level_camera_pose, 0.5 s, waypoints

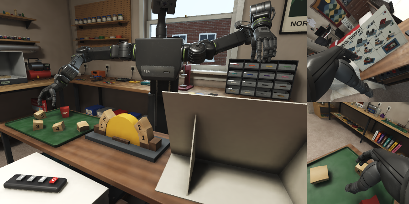R -547 257 860, -6 93 -37, -99 0 16, 62, tips 13 2 105, 20 77 106, 6 76 105, -9 33 56, -18 33 50. L 376 11 649, 0 100 0, 25 0 97, 81, tips 13 10 103, 18 -89 104, 3 -90 105, -11 -90 102, -24 -88 86. Base. Camera 353, 0 27 96, 100 -2 0
R363564465494593463401500516062t500500500i500500500m500500500r500500500l500500500 L594503412500600500525500597081t500500500i500500500m500500500r500500500l500500500 B500500500

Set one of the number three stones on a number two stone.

R346569474477589461414500551062
